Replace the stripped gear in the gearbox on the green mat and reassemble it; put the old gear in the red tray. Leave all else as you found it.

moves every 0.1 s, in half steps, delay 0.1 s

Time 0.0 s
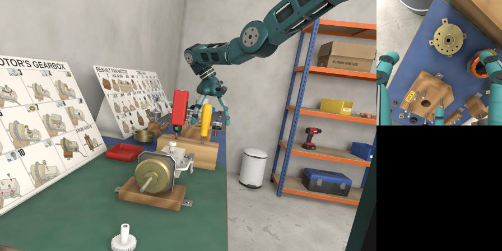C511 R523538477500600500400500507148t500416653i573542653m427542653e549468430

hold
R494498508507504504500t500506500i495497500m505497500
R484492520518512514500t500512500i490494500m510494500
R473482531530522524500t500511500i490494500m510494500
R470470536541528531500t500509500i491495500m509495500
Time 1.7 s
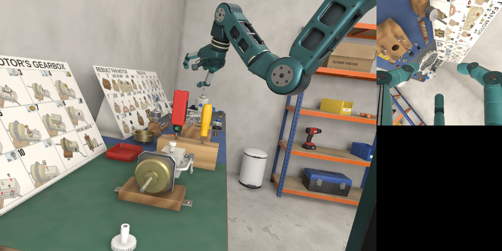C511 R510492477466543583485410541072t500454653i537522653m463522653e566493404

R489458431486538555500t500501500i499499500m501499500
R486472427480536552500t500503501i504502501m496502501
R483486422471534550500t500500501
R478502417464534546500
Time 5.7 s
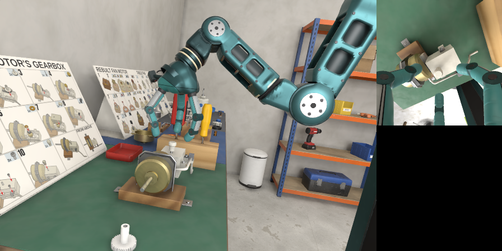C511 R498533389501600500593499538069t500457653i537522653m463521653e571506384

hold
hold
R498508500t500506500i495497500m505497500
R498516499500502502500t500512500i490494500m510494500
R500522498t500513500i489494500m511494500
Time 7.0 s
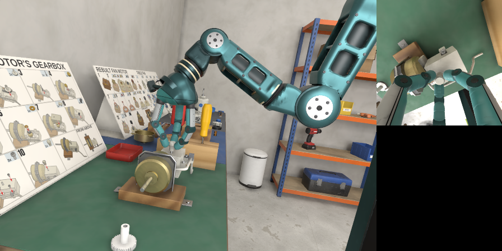C511 R497539388500600500593500537016t500484653i515509653m485508653e574507384

Rt500508496i491495495m510494495
Rt500507497m509495495
R500498500
R500490500
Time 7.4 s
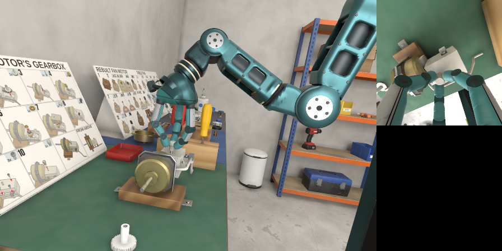C511 R497539388500600500593500537014t500486652i514508652m486508652e574507384

R500480500
R500472500
R499472496t500508496i491495495m510494495
R485472479500496500500
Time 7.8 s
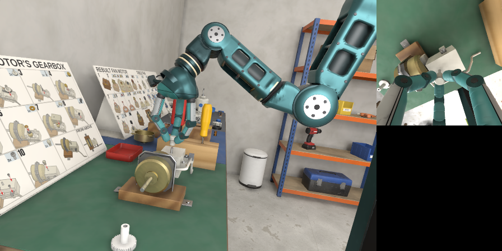C511 R497535388499600500593501537014t500486652i514508652m486508652e572507384

R466474455500494500500
R448484430500490498500i490495495
R436496415500488498500t500508496i490494495m511494494
R430506408500488500500
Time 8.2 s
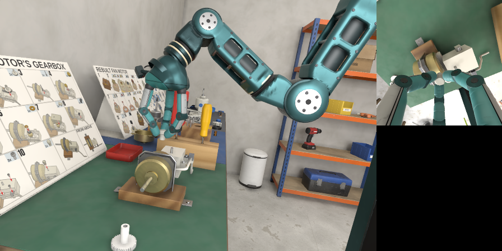C511 R490531378500600500591500542014t500486652i514508652m486508652e565505382

R433516409500488502500t500509495i488494494m513493493
R441542419499488502500t500511495i486493493m514492492
R451568432498490500500
R463592449498494500500t500511494i485492492m515491491
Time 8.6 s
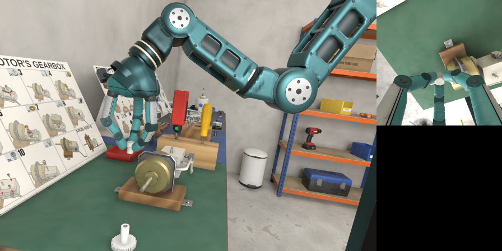C511 R477537361500600500587499549013t500486652i514508652m487508652e555500376

R470600462500496502500i486492492
R479594474500496502500m515492492
R485574481t500511495i486493492
R492544492499498502500t500512494i485492491m516491491
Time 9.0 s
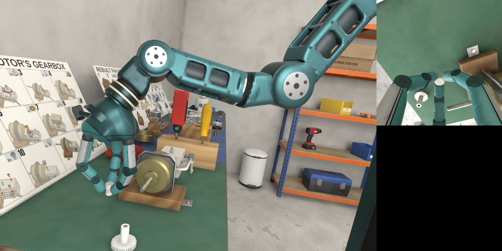C511 R471555353501600501585499552013t500486652i514508652m487508652e551497373

R498518499i484492491
R500502500t500510495i487494493m514492492
Rt500508496i489495495m511494494
R500502500i489495495
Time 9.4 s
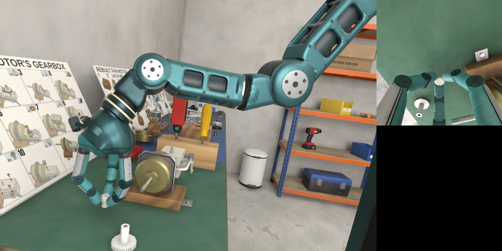C511 R470559352500600500585500553013t500486652i514508652m487508652e550497372

R500508502i489495494m512494494
R500516502i489495494m512494494
R500520502
R498516500i489495494m512494494
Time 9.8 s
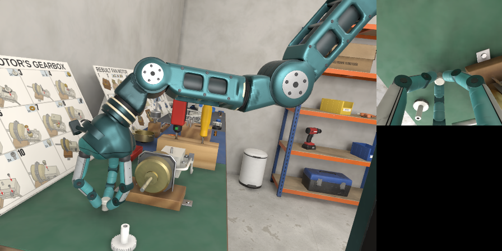C511 R470561352500600500585500553014t500486652i514508652m487508652e550497372

Ri489495494m512494494
Rt500509496i488495494m513493493
Rt500511495i485493493m515492492
R500504500t500513494i483492491m517491490
Rt500510495i487494493m514493492
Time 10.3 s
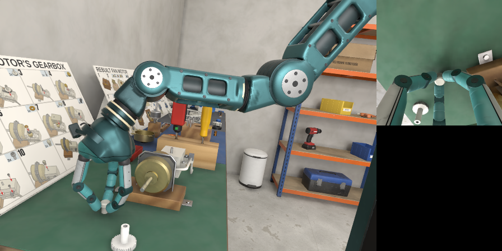C511 R470562352500600500585500553013t500487652i514508652m487508652e550497372

R500502500t500503499i496498498m505497498
Rt500499500i501500500m499500500
Rt500498500i501501500m499501500
R500502500t500498500i501501500m498501500
Rt500498500i502501500m498501500
R500500500t500494500i505503500m495503500
Rt500488500i510506500m491505500
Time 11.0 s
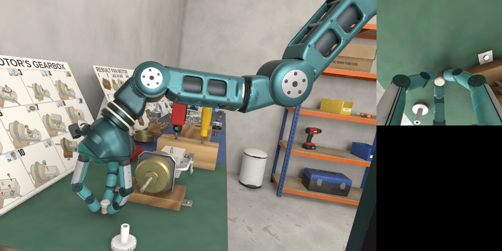C511 R470563352500600500585500553019t500484652i516509652m484509652e550497372

R500496500t500484500i514508500m487508500
R500486500t500482500i516509500m485509500
R500470502498500500500t500482500i516509500m484509500
R501446512492504502500t500482500i516509500m484509500
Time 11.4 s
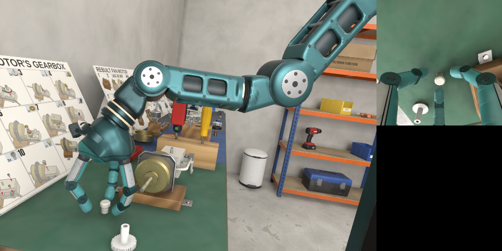C511 R470561352500600500585500553050t500467652i529517652m472516652e550497372

R500428525484508502500t500482500i516509500m484509500
R499420548480508501500t500482500i517510500m483510500
R498422568480508501500t500483500i517510500m483510500
R498432587482508500500t500483500i516509500m484509500
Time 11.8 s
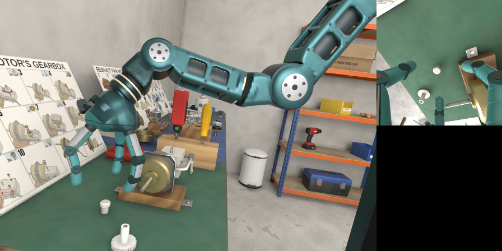C511 R470548357498600491587506549095t500443652i549528652m452528653e552498376

R498444595485506499500t500482500i516509500m484509500
R500456601489504498500t500484500i514508500m486508500
R505464604492502500500
R509470605494502499500t500495500i503502500
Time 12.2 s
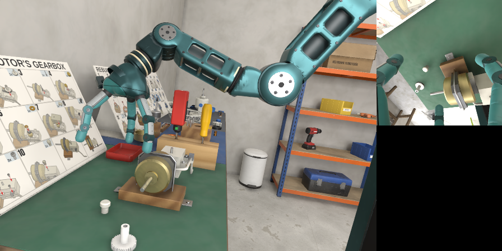C511 R470536375497598480589512544143t500420653i570540653m431540653e551497386

R513474606494502499500
R518478607494504499500
R522480608494504499500
R529482604492504500500t500501500
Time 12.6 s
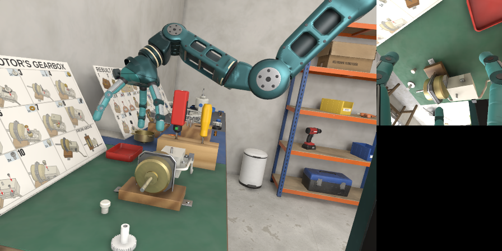C511 R473530397496597475590514542148t500415653i573542653m428542653e550495396

R535484601490504500500
R544486598488506501500
R552486596485506499500
R565486589480508501500
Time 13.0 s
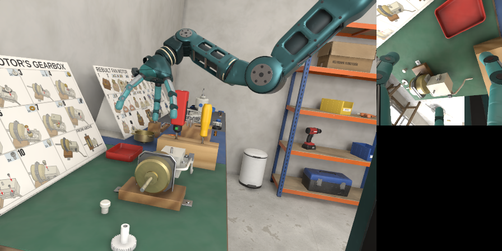C511 R480527418495595468591518538148t500416653i573542653m428542653e552493408

R571484580478508501500
R568486562478508501500
R555488542482508500500
R534494521
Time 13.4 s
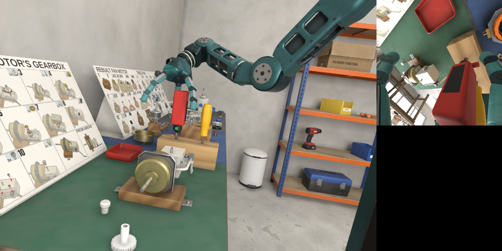C511 R493524433492589455593524530148t500416653i573542653m428542653e558492418

R512498507496502499500
hold
hold
hold
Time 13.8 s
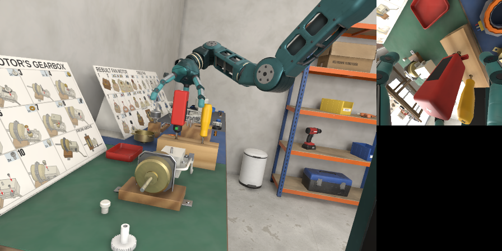C511 R497523436490586451593525526148t500416653i573542653m428542653e561492420

hold
R500510482
R495520464502500500500
R494524460
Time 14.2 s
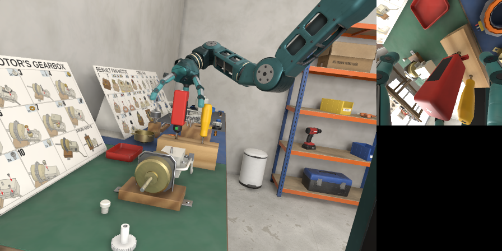C511 R497523435490586451593525526148t500416653i573542653m428542653e561492419

R494518468
R496516476
R497516478
R500514484
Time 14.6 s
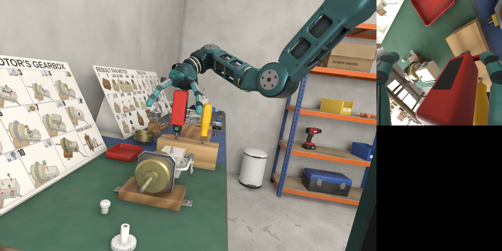C511 R496527429491587452593525526148t500416653i574543652m428542653e562495414

R500506492i495497502
R500492508i497498501
R503484520
R502488518
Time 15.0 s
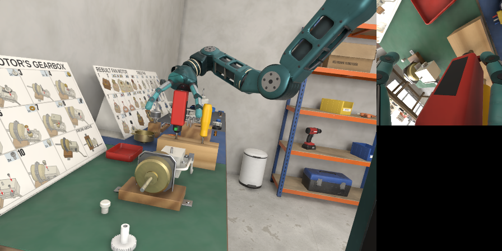C511 R496528427491587452593525526148t500416653i573542652m428542653e563496413

hold
R500500502i501500500
hold
R500498500t500503500i497498500m502499500
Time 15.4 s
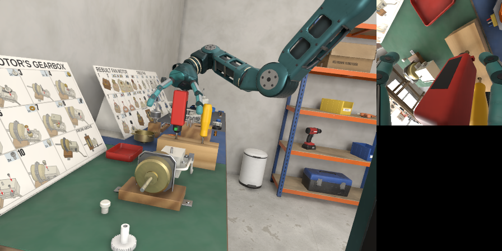C511 R497527430491587451593525526148t500416653i572542652m428542653e562495415

R499490502508500498500t500508500i492495500m507496500
R497478505517500496500t500512500i490494500m509495500
R496466507528500495500t500510500i490494500m509495500
R496460509532500494500t500507500i490494500m509495500
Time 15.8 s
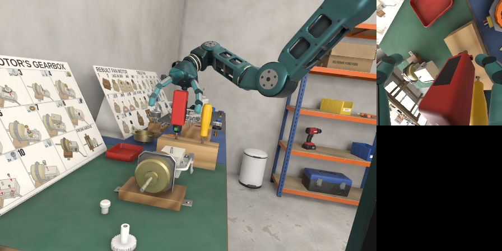C511 R496525430492590456594522528134t500425653i565538653m434538653e561495414

R498452511534498494500t500505500i490494500m509495500
R501446514534498494500t500505500i490494500m509495500
R506444515534498494500t500506500i490494500m509495500
R510446516534498494500t500507500i496498500m509495500
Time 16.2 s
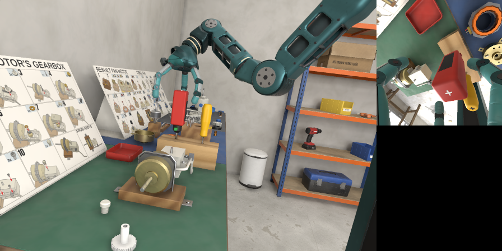C511 R496516433496597478594511532111t500433653i553530653m445532653e558494413

R510452514529500493500t500508500i496498500m503498500
R507464511521500495500t500508500i497498500m503498500
R504480507512500497500t500501500i499499500m500500499
Rt500504500i489494499m511493499
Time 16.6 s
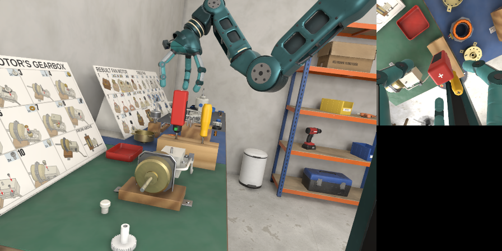C511 R498506437500600498594501534095t500443653i547527653m452528653e554492412

Rt500499500i499499500m501499500
Rt500504500m501500500
R500504498t500501499i498499500m502499500
R500526498500498500500t500504500
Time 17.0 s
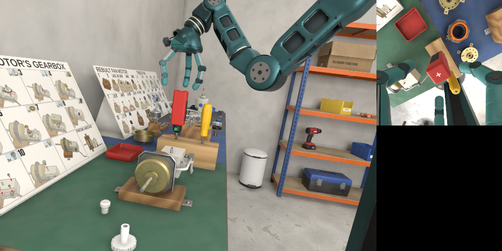C511 R498505438500600500594500534087t500444653i543525653m456525653e553492412

R500552500t500505500m504498500
R500568500500498500500t500505500i496498500m504497500
R500574502500498500500t500505500i496498500m504497500
R500574500t500505500i496498500m504497500
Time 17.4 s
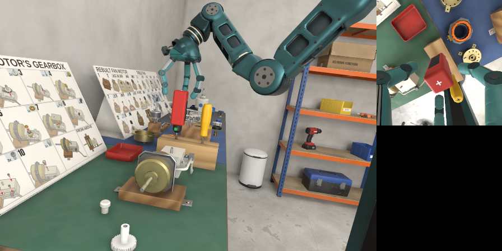C511 R498514437500600500594500535078t500450653i539523652m460523653e557495410

R500570500t500505500i496498500m505497500
R500562500t500505500i496498500m505497500
R502552500t500505500i496498500m505497500
R502534500t500505500i496498500m505497500
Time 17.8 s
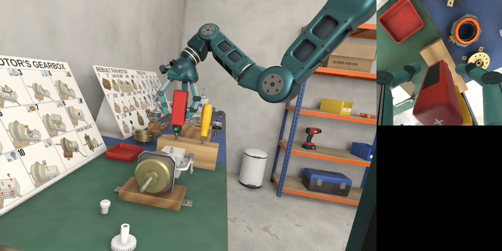C511 R498528437500600500593500536066t500456653i535520652m466520653e561498406

R500520500t500505500i496498500m505497500
Rt500505500i496498500m505497500
R500502500t500506500i496498500m505497500
Rt500506500i496498500m501500500
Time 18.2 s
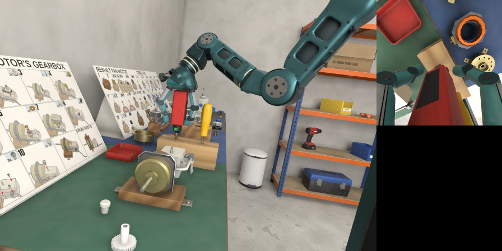C511 R498533438500600500593500535054t500462653i530517652m471517653e563499405

Rt500506500i496498500
Rt500506500i496498500
Rt500500499i496498500
Ri496498500
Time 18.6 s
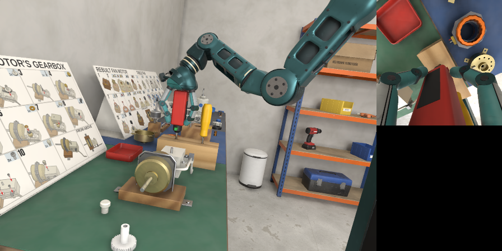C511 R498533437500600500593500536046t500469653i525515652m471517653e563499405

Rt500502499i499500500m502499499
Rt500514496i487492494m515491494
Rt500525491i474485485m528484486
Rt500530486i466480477m536479478
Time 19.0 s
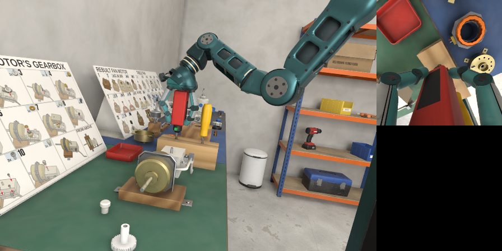C511 R498534438500600500593500536042t500470652i523513652m472516652e563499405

hold
Ri469482479
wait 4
R500498498
hold
hold
R500492498
R500480498e498482500
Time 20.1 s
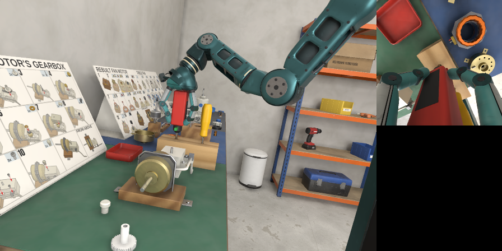C511 R498534438500600500593500535040t500471652i521512651m473516652e563499405

R500462500e498464500
R502446500e497452503
R502440500e495452503
R500446500e497454503
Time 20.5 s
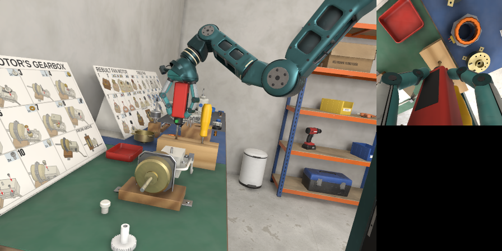C511 R498526437500600500593500536040t500471652i521512651m473516652e563494405

R500452500t500529486i469483480e499454502
R500456500e498454500
R500462500e500456500
R502478500i469484480e502470500
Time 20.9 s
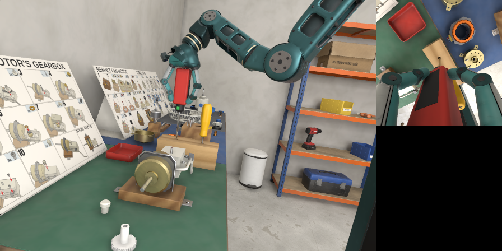C511 R498515437500600500593500536040t500471652i521512651m473516652e562482405

Ri469484480
R502498500i469484480
Ri469484480
Ri469484480
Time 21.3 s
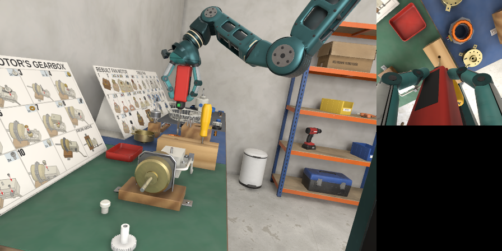C511 R498515437500600500593500536040t500471652i521512651m473516652e563481405

R500496498i469484480
R497490478500496500500i469484480
R491484453498492500500i469484480
R486480427498490500500i469484480
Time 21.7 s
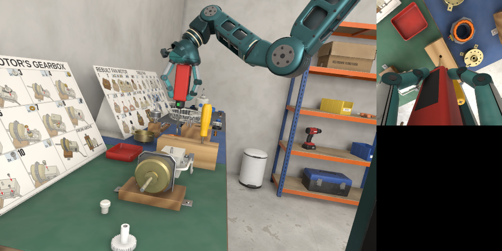C511 R498514435500600500593500537040t500471652i521512651m473516652e563481405

R483478412498488500500i469484480
R482480401498488499500t500529485i469484480
R480482400498486499500i469484480
R480494402498486500500i469484480m536481478
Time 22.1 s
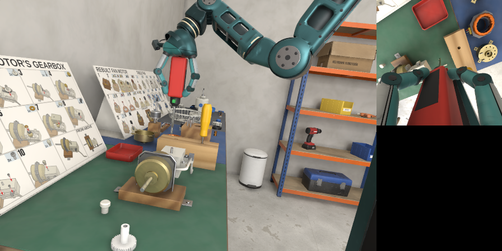C511 R494510417500600499590500545040t500471652i521512651m473516652e562482398

R481506406496488501500i469485480m536481478
R488522423496490501500i468485481m536481479
R491530447498492500500i468485481m536481479
R495526472i468485480m536481478
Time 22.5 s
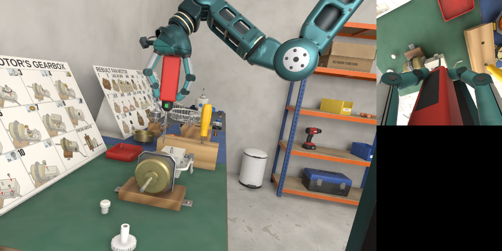C511 R491513399500600497585501552040t500472652i521512651m473516652e561484391

Ri468485480m536481478
R500498500i468485480m536481478
Ri468485481m536481479
Ri468485481m536481479
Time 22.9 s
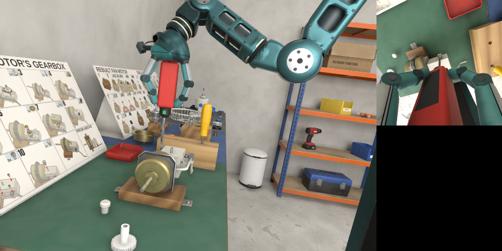C511 R490515397500600497585501553040t500472652i521512651m473516652e563484390

R500498500i468485481m536481479
R498500500i468485480m536481478
R499506502i468485480m536481478
R500512502i468485481m536481479
R502522500i468486481m536481479
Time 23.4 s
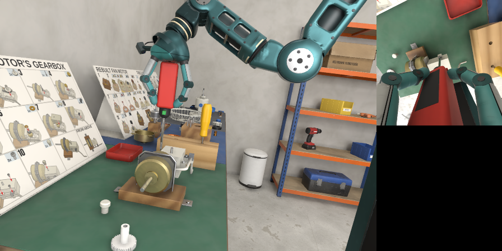C511 R490516397500600497585501553040t500472652i521512651m473516652e563484390

R502528500i468486481m536481479
R502526500i468486481m536481479
Rt500528486i469482479
hold
